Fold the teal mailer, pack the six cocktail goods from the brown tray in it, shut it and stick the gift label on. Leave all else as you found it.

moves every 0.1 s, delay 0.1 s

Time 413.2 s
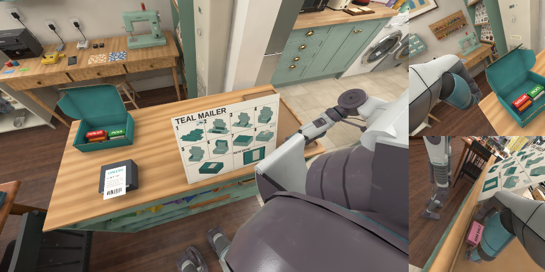C556 R614655339497600499403497476079t521509653i530607654m506608654e663567248 L334594342519597516493517402000t515447652i526439654m509444578e347579204 E464556

R500500500t500503500i500497500m500498500
Rt500507500i500494500m500495500
Rt500510500i500491500m500492500
Rt500512500i500490500m500490500
Rt500511500i500489500m500489500
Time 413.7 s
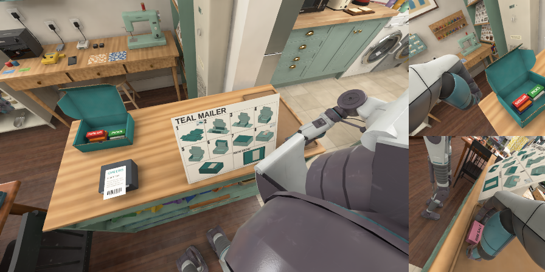C556 R614655339497600499403497476065t521516653i530600654m506602654e663567248 L334594342519597516493517402000t515447652i526439654m509444578e347579204 E464556

Rt500499500i500499500m499500500
Rt500504500i500496500m500499500
Rt501513498i500492499m500497499
Rt502524495i500484497m500491498
Rt502522496
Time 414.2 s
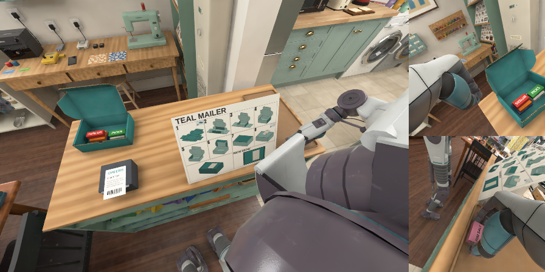C556 R614656339497600499403497476051t521523653i530594654m506595654e663567248 L334594342519597516493517402000t515447652i526439654m509444578e347579204 E464556

Rt502522496i500483497m500491499
R500496500
R500491500
R500484500m500493498
R500479500e501495495
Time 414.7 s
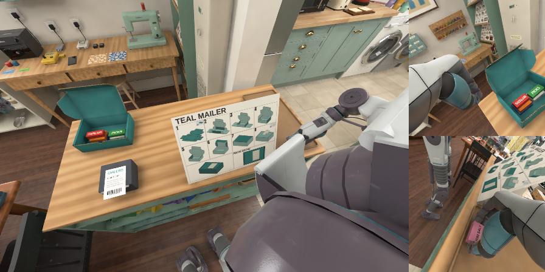C556 R614653339497600499403497476050t522523653i530593654m506593655e663567248 L334594342519597516493517402000t515447652i526439654m509444578e347579204 E464556

R500485500e500498497
Re500500499
R500500500
hold
R500497500
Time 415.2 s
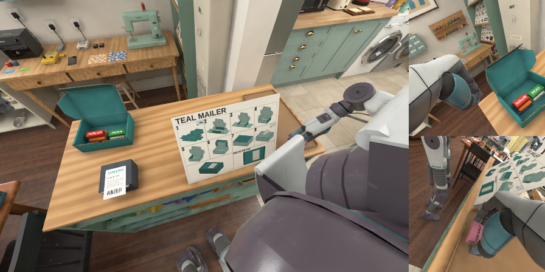C556 R614648339497600499403497476050t522523653i530593654m506593654e664566246 L334593342519597516493517402000t515447652i526439654m509444578e347579204 E464556

R499481501
R498463504e502491498
R496452508e502490503
R493449514e502490510
R490451522500503500500e502491517
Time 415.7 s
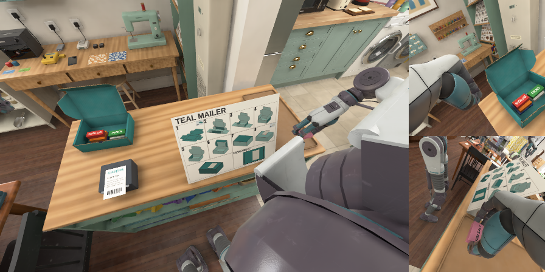C556 R613632342497600500403497476050t522523653i530593654m506593654e664562246 L334594342519597516493517402000t515447652i526439654m509444578e347579205 E464556

R487455529499506500500e502492523
R483461536499510500500e501493529
R481467540500512500500e500494532
R479473544500513500500e499494535
R478478547500513500500e498493538
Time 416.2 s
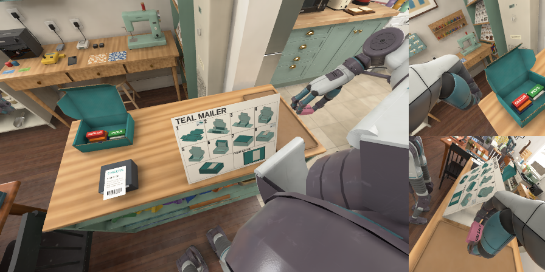C556 R605610359497600499400497491050t522523653i530593654m506593654e665558258 L334594342519597516493517402000t515447652i526439654m509444579e347580204 E464556

R477485549500513500500e496493541
R477488551501513500500e494493541
R476491551501512500500e493492541
R474494550501512500500e491492541
R471494548501513500500e490491539
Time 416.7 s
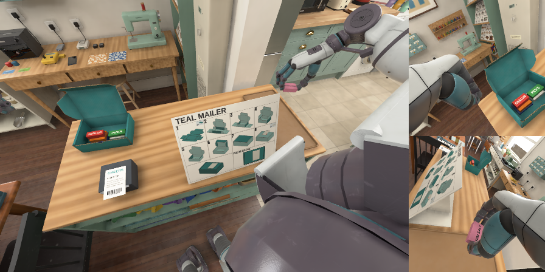C556 R593603385497600499401497514050t522523653i530593654m506593654e663554281 L334594342519597516493517402000t515447652i526439654m509444579e347580204 E464556

R468497546501514499500e488490539
R463496542502513499500e487489538
R458497537501513500500e486491536
R453498530501513500500
R449500522501513500500
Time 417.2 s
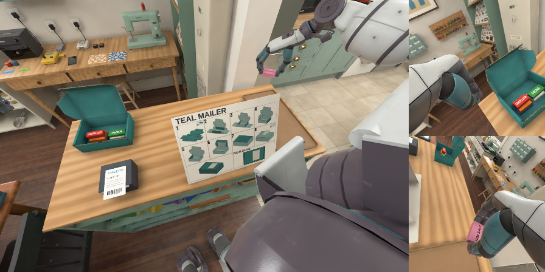C556 R574601407498600499407498537050t522523653i530592654m506593654e657548302 L334593342518597516493517402000t515447652i526439654m509444578e347579204 E464556

R446499514502513500500
R444500507502513500500
R444502499501513500500
R444502493501512500500
R445503488501512500500
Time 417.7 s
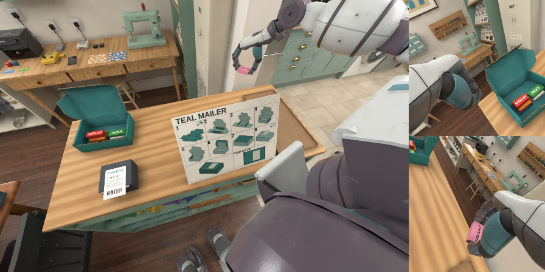C556 R546601412499600499418499558050t522523653i530592654m506593654e649543317 L334593342519597516493517402000t515447652i526439654m509444578e347579204 E464556

R446504483501513500500
R447503480501513500500
R447503478501512500500
R448504477501512500500
R449505476500513500500e471493532
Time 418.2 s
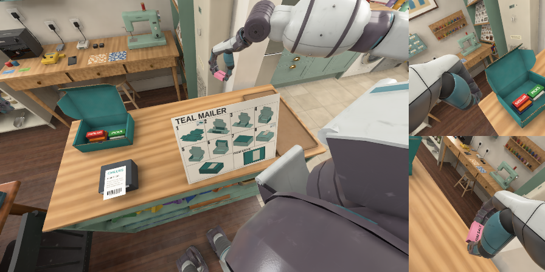C556 R518603403499600500434499575050t522523653i530592654m506593654e640541330 L334593342519597516493517402000t515447652i526439654m509444578e347579204 E464556

R449505476500513500500
R449503477500512499500t501523495i499484497m501493498
R450506476500512499500
R450505476500512500500
R449505476500512500500e444494536
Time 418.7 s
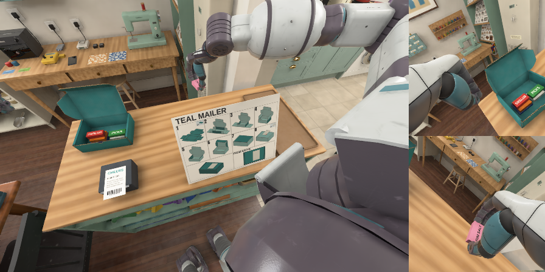C556 R491606391500600500453500588049t521523653i530592654m506593654e621537349 L334594342519597516493517402000t515447652i526439654m509444578e347579204 E464556

R449506476500513499500e437493536
R449506476501513499500e433495533
R450508475500512499500e431499528
R450506476500511499500e430500523
R450506475500510499500e429501519
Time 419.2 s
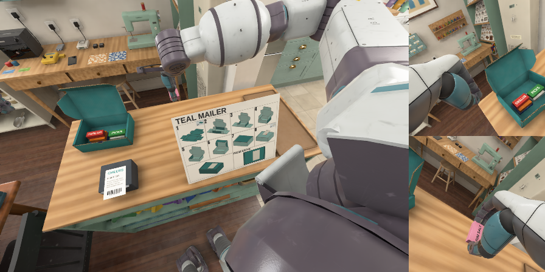C556 R464609379500600500474500597050t521523653i530592654m506593654e588536367 L334594342519597516493517402000t515447652i526439654m509444578e347580204 E464556

R451508475e433503514
R451509475e437504509
R451508476501500500500e440505505
R451509475e440507502
R451510475e441508499
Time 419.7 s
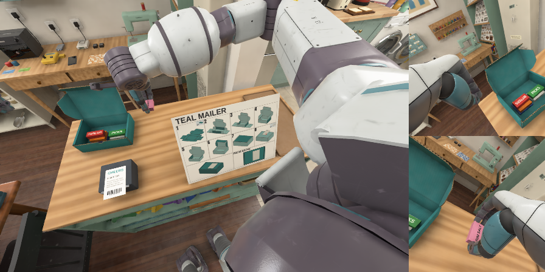C556 R437613366501600500481500598050t521523653i530592654m506593654e553537375 L334594342519597516493517402000t515447652i526439654m509444578e347579204 E464556

R450511476e443508496
R450511479e444509493
R450513481e446510490
R450516484e448512488
R450518489e452513486
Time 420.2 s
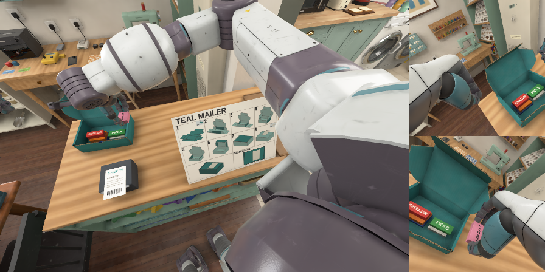C556 R411620355501600500481500598050t521523653i529592654m506593654e523542372 L334594342519597516493517402000t515447652i526439654m509444579e347579204 E464556

R456526502e462517487
R464533514e473520489
R476539517e483522492
R487540513e490522494
R495534508e496519496
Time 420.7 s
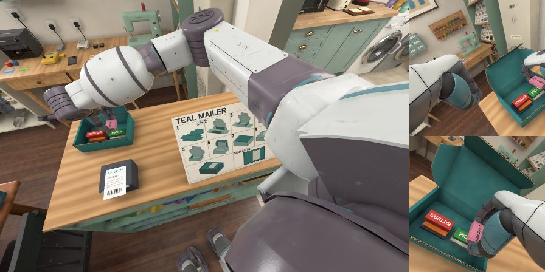C556 R391636358502600500481500598050t521523653i529592654m506593654e503551366 L334594342519597516493517402000t515447652i526439654m509444578e347579204 E464556

R498525504e499514497
R500518501e500510498
R501514499e500508499
R501508500
Rt501517497i500488498m500495499
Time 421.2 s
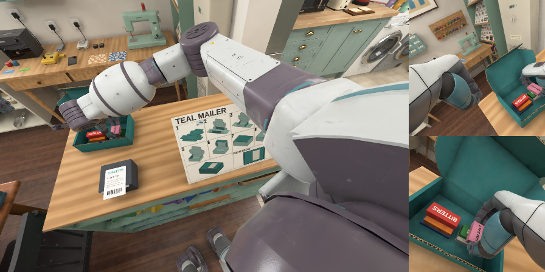C556 R390647359501600500481500598049t521523653i529592654m506593654e501558364 L334594342519597516493517402000t515447652i526439654m509444579e347579204 E464556

Rt500506500i500496500m500498500
Rt500499500i500501500m500501500
hold
Ri500501500m500501500
Rt500500499i500501500m500501500
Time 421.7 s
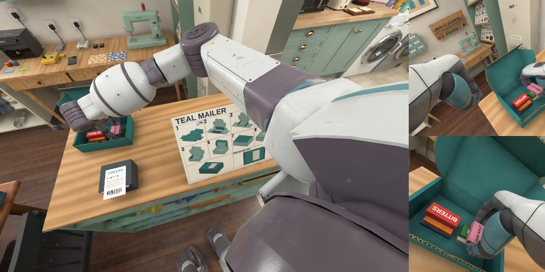C556 R390647359500600500481500598053t521521653i530594654m506594654e501558364 L334594342519597516493517402000t515447652i526439654m509444578e347579204 E464556

Rt500498500i500503500m500503500
Rt500494500i500507500m500506500
R500500500i500505500m500505500
Rt500497500m500502500
hold
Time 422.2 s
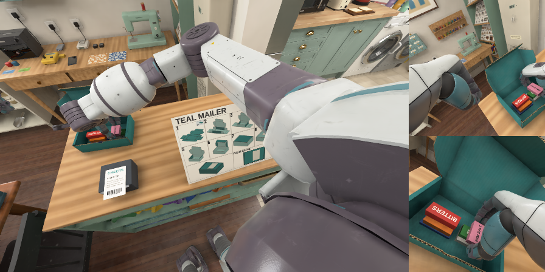C556 R390647359500600500481500598064t521516653i530600654m506600654e501558364 L334593342519597516493517402000t515447652i526439654m509444578e347579204 E464556

Rt500501500
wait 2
E509498
E532493
E565484
E597476
E617471
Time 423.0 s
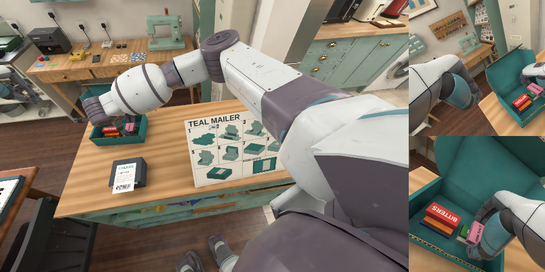C554 R412648374500600500497500600063t521516653i530600654m506600654e522559362 L353594366521597513478517404000t515447652i526439654m509444578e345580228 E473554

E619470
E602474
E570483
hold
hold
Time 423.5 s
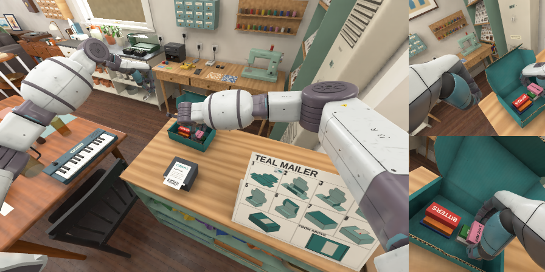C547 R497651397501600500548500588063t521516653i530600654m506600654e585562330 L442597420524597500432517428000t515447652i526439654m509444578e365583305 E504546

hold
hold
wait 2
Lt509471489i506529486
Lt508479492i504520491m500500502
Lt507495500i500497501m499504517
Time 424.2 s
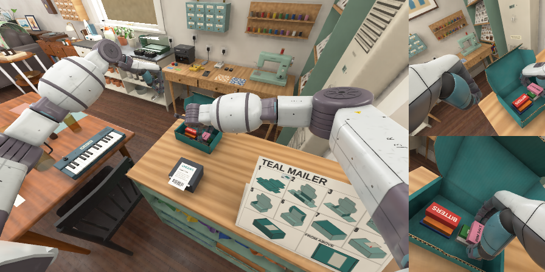C546 R502651397501600500551500586063t521516653i530600654m506600654e589562328 L448597421524597500430517431000t515447652i525439654m509444579e367583309 E506546

Lt504523505i500463505m498487554
Lt502547504i504438501m497451570
Lt504555501i503443498m498429555
Lt504540497i504467495m499438523
Lt503527495i502487497
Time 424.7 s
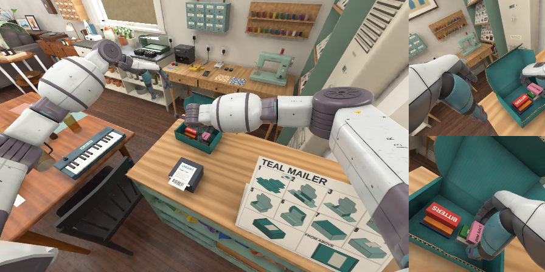C546 R502651397501600500551500586063t521516653i530600654m506600654e589562328 L448597421524597499430517431088t519494656i528378656m506393654e367583309 E506546

Lm500486499
Li501496499m500494500
hold
hold
R500489500 L502503507500502500500t500494501i500505501m500504500
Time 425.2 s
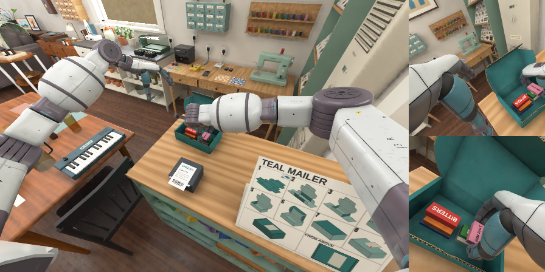C546 R502651397501600500551500586063t521516653i530600654m506600654e589562328 L448597421524597500430517431119t521514652i530371654m506370655e367583309 E506546

R500477499 L503505515500504500500t500490502i500508501m500507500
R501466497e507480500 L505507520500505501500t500488501i500509500m500510500
R502464492e509477499 L506508522500505501500t500488500i500505499m500511500
R504461485e513477498 L507510522500506501500t500490500m500511500
R508465478t500502500i500498500m500499500e518481495 L507509523500506501500t500490500i500504499m500511500
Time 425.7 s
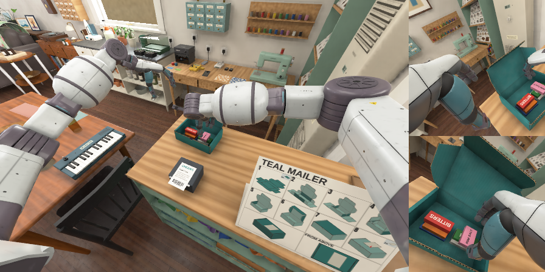C546 R502636395500600501551499586063t521516653i530600654m506600654e591555327 L451600430524597497425517436095t521498653i530384655m506382655e375583316 E506546

R517471475499498501500t500505500i500495500m500495500e529484490 L508510523501506501500t500490500i500507499m500511500
R527476477499495503500e541485483 L508508523501506501500t500489500i500510500m500511500
R536482479498491505500t500505500i500495500m500495500e552489475 L510511522501506501500t500490500i500510500m500511500
R540486482498488507500t500499500i500499500m499500500e559492467 L512511521501506501500t500492500i500511500m500505500
R543487488498487508500t501508499i500495499m500498499e561495461 L513513519500506502500t500498500i500510500m500505500
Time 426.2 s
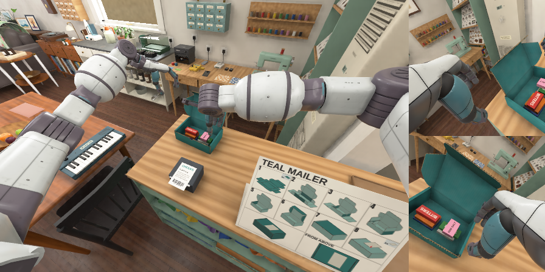C546 R514623382495600500542502591053t521521653i530594655m506594654e609547320 L455606442523597495418516446066t521484653i529396655m506399655e390581327 E506546

R544489494498487509500t501500500i500499500m500499500e558497458 L513513518500506502500t500499500i500504500m500504500
R544492503498486509500t500502500i500498500m500499500e552499458 L515514514501506501500t500502500m500501500
R542494513499486509500t500511499i500492500m500496500e543500461 L518515511501505501500t500492499i500505499m500503499
R538496524499486509500t499500500i500500501m500500501 L520513507501505501500t500500499i500502500m500501500
R533498531499486509500t500498500i500502500 L522511503500506501500t500497500i500503500m500502500
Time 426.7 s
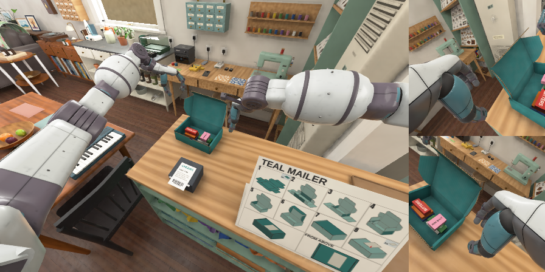C546 R535618383482598495518508598041t522528653i530588654m506592654e636545299 L463613449521598493412515455055t521479653i529404654m506403654e405577335 E506546

R526502538499487508500t500494501m500501500 L522512498500506501500t500502500i500498500
R516504542499487508500e498506502 L523510495500506501500
R500504543500487509500e488508513 L522507493500504501500t500501500
R487505539500488508500e480511519 L522506491
R480507530500493505500e478511521 L519506490500501500500
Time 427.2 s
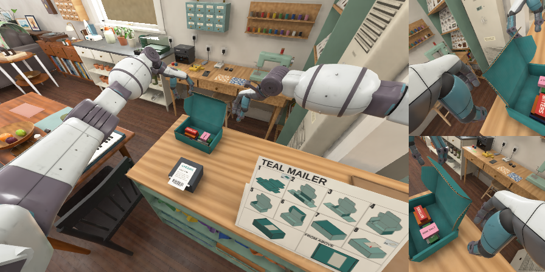C546 R543618402470594487491511599049t521523653i530592654m506592654e639547297 L476618446518598491408514464056t521480653i529403654m506404654e414578338 E506546

R478506523e479506519 L517503490
R481505515 L515502490
R485503510501500500500 L513502491
R492501505 L508501495
R498502502
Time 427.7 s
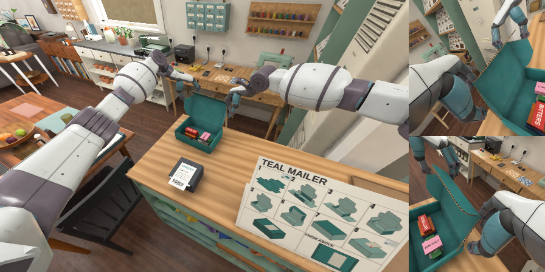C546 R533621412468594485486511598049t521523653i530592654m506592654e629551306 L484620441518598491408514464056t521480653i529403654m506404654e413583336 E506546

hold
L501500500
R499500500 L501500499t500499500i500501500m500501500
R495499498501500500500 L500499494t500498500
R490498495502500499500 L500499489501500499500t500493500i500504500m500502500
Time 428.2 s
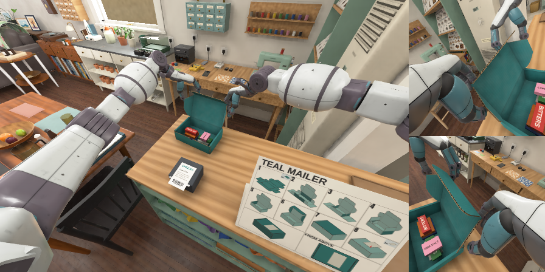C546 R533621412468594485487511599049t521523653i530592654m506592654e628551307 L484620441518598491408514464055t521480653i529404654m506404654e413583336 E506546

R488498494503500499500 L500499486t500499500i501500500m500501500
R487498494502500499500t500499500i500501500m500501500 L500500485501500499500t500501500i500501500
R489500494502500498500 L500499486502500499500m500499500e483507490
R490501494503500498500 L500502487502500499500t501502500e484507490
R491501494503500499500 L499501489e486507491
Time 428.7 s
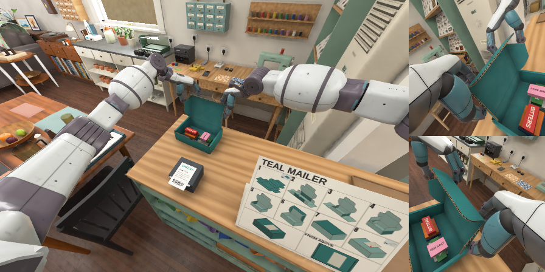C546 R527621409471595490487507599050t521523653i530593654m506593654e627550307 L484620434519598494408516465053t521479653i530405654m506405654e405588331 E506546

R491502494502500499500m500501500 L500503488501500499500t501499500m500501500e489508492
R491503494502500498500t501499499 L499503489501500499500t501495500i500502500
R491501495503500498500 L499502490502500498500t501491499i500505499m500503499
R491504494503500499500t501500500 L499505490t501488498i500507499m500503499
R491506493503500499500t501500500e499500502 L499506489501500499500t501489498i500508499m500503499
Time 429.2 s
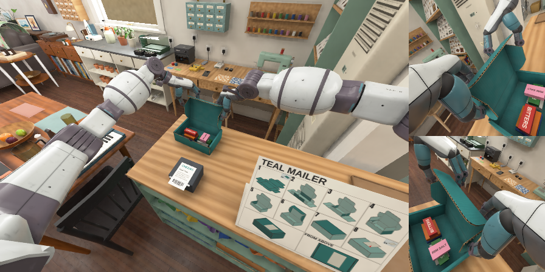C546 R523622407473596494487502599052t521521653i530593654m506594654e627550308 L484621429521598497408519465048t521475653i529407654m506407654e398592327 E506546

R491507490504500497500t501504500i500498500m500499500e499500501 L496507486503500498500t501491499i500507500m500502500
R490510486506500496500t501509500i500495500m500498500e500505500 L492512483504501497500t501495500
R489512484507500496500t501514498i500492499m500496499 L490515483504501497500t500498500i501503500
R491514484507500496500t500499500i500502500m500500501 L490517484504500497500t500498500i500503500m500503500
R493514487507500496500i500504500m500501500 L491517487505500498500t500499500i500501500m500501500
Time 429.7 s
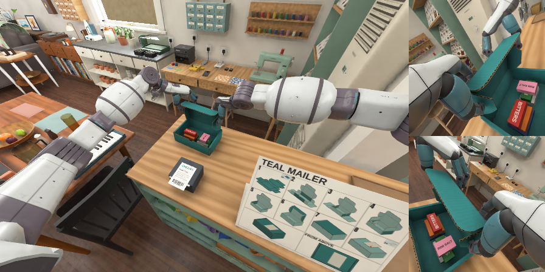C546 R518626401479598504487493599042t522528652i530589654m506591654e627552308 L481626421525597503409525466037t521468652i530412654m506409654e390598319 E506546

R494515488507500496500t500493501i500505501 L492517489505500498500t501500500i500499500m500499500
R495512492506500496500t500495501i500503501m500502500 L494515492503500498500i500499500m500499500
R497509495504500497500i500501500 L496512495502501498500
R498507496503500498500 L497509497502501499500m500501500
R499508495503500498500t501500500 L497510497502500499500t500499500i500502500
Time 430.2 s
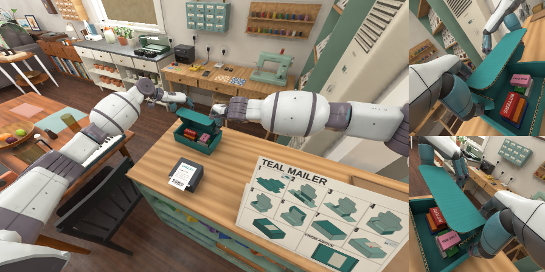C546 R515632396485598514486484598055t521519654i530595655m506594654e627559307 L477632417529595509410531469039t521469652i529409654m506410654e384605310 E506546

R505505494t501501500i500499500 L492507501m500501500
R511500493t501502500e510496492 L488501506t500500499m500499500
R512489494t501507500i500496500m500498500e512489491 L491488506t500504500i500499499m500496500
R510479494t501512498i500493499m500497499e511486492 L497476501t500511500i500493499m500492500
R512471491501502501500t501513498i500493499m500496499e515485489 L502469497498498502500t500515501i500488500m500489500
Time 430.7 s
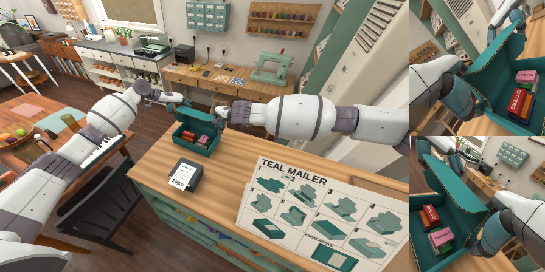C546 R519631393486598516486482597050t522523654i530593655m506593654e630559304 L474631418530595510410532469042t521471652i529409654m506408654e383605309 E506546

R515468487502503502500t500513498i500491499m500494499e518485486 L505468494497495504500t500516501i500487501m500488501
R520469483502504502500t501519495i500487497m500491498 L508471492494490507500t500515501i501487501m500488501
R523472480501504501500t502527491i500481495m500488497 L510475490492487509500t501516500i501488500m500488500
R495507505500499499500t502523493i500484496m500489498e494502506 L499506502502504498500t501518500i500489500m500488500
R484519515499497499500i500489498 Lt502517499i500490500m500489500
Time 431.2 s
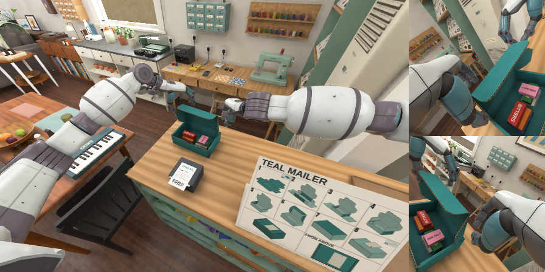C546 R528616386485597521492478597004t523552646i530573650m506581651e640552296 L476616415520598507413521456085t521495653i530389655m506390654e379596313 E506546

Rt501505499i500495499 L492519507502504496500t500508500
R497497505
Lt499496501
Rt498478507i500512504m500507503
Rt498473507i500515504m500510503
